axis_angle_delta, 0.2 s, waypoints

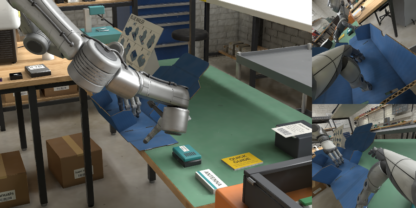R 525 -228 827, -27 71 -65, 87 46 15, 104, tips 6 -39 115, 25 143 112, 6 143 112, -11 143 108. L 493 37 798, 0 -1 -100, -8 100 -1, 84, tips 11 -1 134, 25 -103 135, 7 -101 135, -11 -104 131. Base. Camera -53 -1641 1477, 35 87 -35, 93 -38 -2

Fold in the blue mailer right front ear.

right position: 1.6 2.1 0.0; rotation: 0.41 0.61 -0.68 14.3; thumb: 0.0 0.0 -0.1; index: 0.0 0.0 0.0
left position: -0.1 0.2 -0.7; rotation: 0.73 0.66 -0.19 0.6; gripper: 8.7; thumb: -0.1 0.2 0.0; index: 0.0 0.0 0.0; middle: 0.0 -0.3 0.1; ring: 0.0 0.0 0.0
base: 0.0 0.0 0.0
